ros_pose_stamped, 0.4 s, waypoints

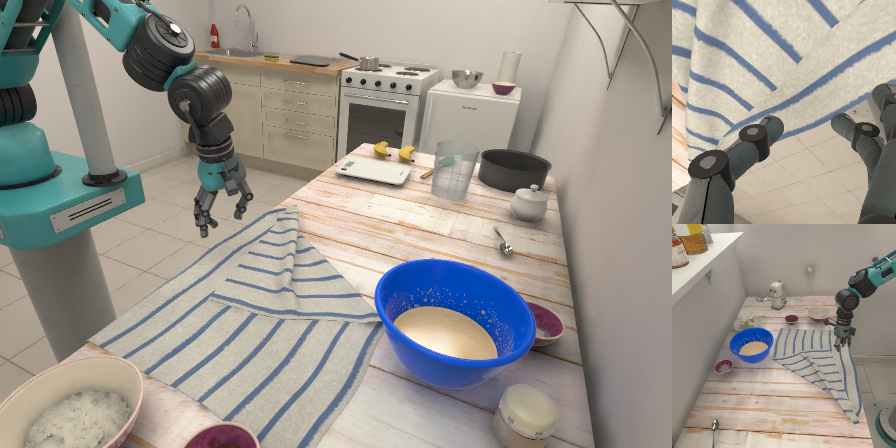R -44 536 116, -18 3 -98, 79 -59 -17, 31, tips 0 -8 122, 19 61 123, 0 38 123, -19 61 123. Camera 470 960 461, -81 -34 -48, -41 91 5
pose: {position: {x: -0.0441, y: 0.5358, z: 0.1162}, orientation: {x: -0.887, y: -0.452, z: 0.076, w: 0.055}}
gripper: {position: 0.0307}
thumb: {thumb_x: 0.0000, thumb_y: -0.0079, thumb_z: 0.1217}
index: {index_x: 0.0193, index_y: 0.0613, index_z: 0.1231}
middle: {middle_x: 0.0000, middle_y: 0.0376, middle_z: 0.1229}
ring: {ring_x: -0.0193, ring_y: 0.0614, ring_z: 0.1232}

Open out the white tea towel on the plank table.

pose: {position: {x: 0.0286, y: 0.5769, z: 0.0752}, orientation: {x: -0.912, y: -0.407, z: 0.044, w: -0.007}}
gripper: {position: 0.0305}
thumb: {thumb_x: 0.0000, thumb_y: -0.0079, thumb_z: 0.1218}
index: {index_x: 0.0193, index_y: 0.0619, index_z: 0.1232}
middle: {middle_x: 0.0000, middle_y: 0.0377, middle_z: 0.1228}
ring: {ring_x: -0.0193, ring_y: 0.0613, ring_z: 0.1233}
